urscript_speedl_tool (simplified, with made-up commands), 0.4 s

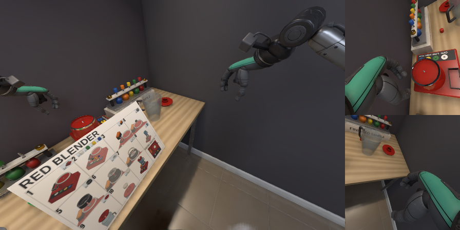R 218 203 387, -1 100 -1, -26 1 97, 63, tips 15 7 125, 24 85 125, 6 85 125, -10 40 66, -22 39 59. L -553 308 423, 0 100 1, -4 1 -100, 30, tips 15 -24 124, 24 -69 125, 6 -69 125, -10 -40 66, -21 -39 60. Base. Head 0 36. Camera 571, 0 63 78, 100 0 0

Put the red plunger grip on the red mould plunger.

right: speedl(in_tool([-0.001, 0.001, 0.000, 0.00, 0.00, 0.00]), a=5)
right: rq_move(88)
right: set_thumb([0.000, 0.000, 0.000])
right: set_index([0.000, 0.000, 0.000])
right: set_middle([0.000, 0.000, 0.000])
right: set_ring([0.000, 0.000, 0.000])
right: set_little([0.000, 0.000, 0.000])
left: speedl(in_tool([0.000, -0.001, 0.000, 0.00, 0.00, 0.00]), a=5)
left: rq_move(175)
left: set_thumb([0.000, 0.000, 0.000])
left: set_index([0.000, 0.000, 0.000])
left: set_middle([0.000, 0.000, 0.000])
left: set_ring([0.000, 0.000, 0.000])
left: set_little([0.000, 0.000, 0.000])
set_base([0.117, -0.075, -0.201])
set_head([0.00, 0.00])
